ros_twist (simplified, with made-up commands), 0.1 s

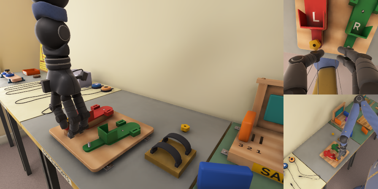R 515 -190 860, 0 0 -100, -23 -97 -1, 39, tips 0 -32 177, 15 30 178, -15 30 178. Camera 204 -547 1112, 88 34 -34, 36 -93 0

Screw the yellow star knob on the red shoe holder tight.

twist: {linear: {x: 0.046, y: 0.108, z: 0.001}, angular: {x: 0.00, y: 0.00, z: 0.00}}
gripper: {position: 0.040}
thumb: {thumb_x: 0.000, thumb_y: 0.000, thumb_z: 0.000}
index: {index_x: 0.000, index_y: 0.000, index_z: 0.000}
middle: {middle_x: 0.000, middle_y: 0.000, middle_z: 0.000}
